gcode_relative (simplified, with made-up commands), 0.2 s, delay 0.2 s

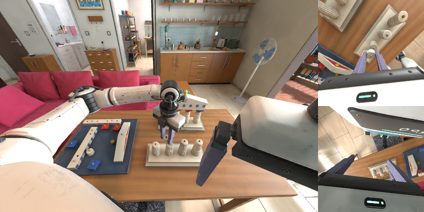R 248 -61 374, 0 0 -100, 1 100 0, 128. L 434 158 158, -1 0 -100, -25 -97 0, 33. Base. Camera 146 41 594, 69 38 -61, 48 -88 0

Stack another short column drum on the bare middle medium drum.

T2 G91 G1 X0.0 Y-1.4 Z-4.7 A0.0 B0.0 C0.0 S20.2
